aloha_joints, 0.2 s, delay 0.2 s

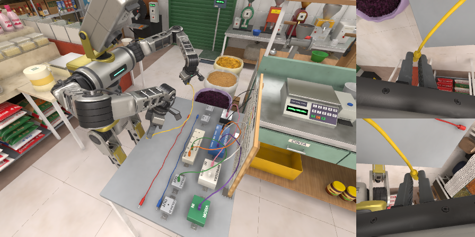R joints 110 24 -113 109 113 -96 47, 337 -143 185, -24 -39 -89, 53 -82 22, 12. L joints 111 62 -115 119 94 -107 24, 331 341 185, -25 39 -89, -52 -83 -22, 11. Torso joints 468. Base. Camera 638 -545 747, -28 67 -69, 92 39 1
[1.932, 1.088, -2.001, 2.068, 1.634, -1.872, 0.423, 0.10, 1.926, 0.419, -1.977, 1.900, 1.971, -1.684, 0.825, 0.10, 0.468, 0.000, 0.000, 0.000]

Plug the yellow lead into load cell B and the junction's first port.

[2.070, 1.231, -1.923, 2.116, 1.562, -1.708, 0.564, 0.00, 2.058, 0.430, -1.899, 1.947, 1.842, -1.522, 1.113, 0.00, 0.467, 0.000, 0.000, 0.000]
